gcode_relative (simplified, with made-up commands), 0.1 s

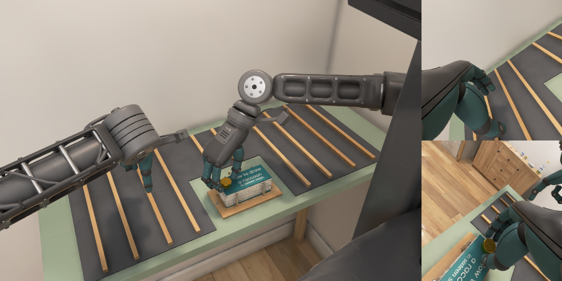R 508 22 891, 0 1 -100, -36 93 1, 31, tips 15 24 124, 24 69 125, 6 70 126, -10 40 66. L 536 198 947, 2 1 -100, -99 -12 -2, 61, tips 15 -9 124, 24 -85 125, 6 -85 125, -10 -40 66. Base. Camera -22 193 1469, 75 -20 -63, -31 -95 -6

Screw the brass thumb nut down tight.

T1 G91 G1 X0.0 Y0.0 Z0.0 A-0.2 B0.0 C11.0 S31.3
T2 G91 G1 X0.0 Y0.0 Z0.0 A0.0 B0.0 C0.0 S60.9
